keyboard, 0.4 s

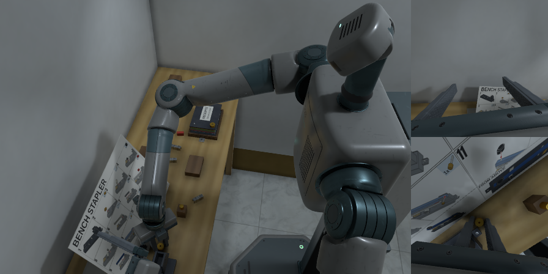R -163 1188 554, 0 100 0, 83 0 55, 29. L -265 817 334, -81 30 51, 36 -43 83, 128. Base. Camera 1203, -1 75 66, 100 1 0

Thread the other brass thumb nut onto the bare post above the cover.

R> x17
